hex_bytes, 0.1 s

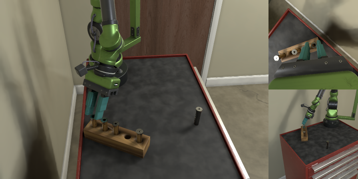R -122 558 588, -27 88 -40, -83 0 55, 26. Camera 651, 0 62 78, 100 0 0

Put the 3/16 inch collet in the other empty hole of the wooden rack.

7B375E730840815788ADC
